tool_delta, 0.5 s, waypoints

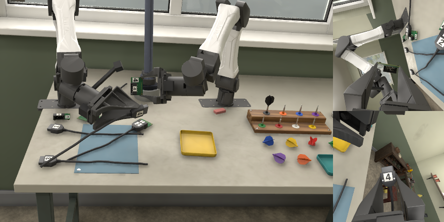R -42 506 907, 87 27 -41, 9 -91 -40, 36. L -28 529 1099, -96 17 20, 6 89 -45, 54. Camera 1500, 4 49 87, 100 -8 0

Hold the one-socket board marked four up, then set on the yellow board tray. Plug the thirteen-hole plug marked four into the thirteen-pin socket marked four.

R532453444475506470490 L478499477510482466490
